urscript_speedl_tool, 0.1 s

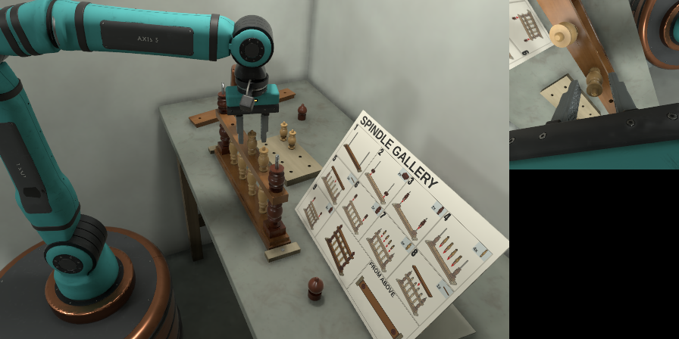R -6 514 784, 0 100 0, -99 0 -12, 41. Camera 718, 0 61 79, 100 0 0

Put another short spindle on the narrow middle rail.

speedl(in_tool([-0.036, -0.035, -0.188, 0.00, 0.00, 0.00]), a=5)
rq_move(159)
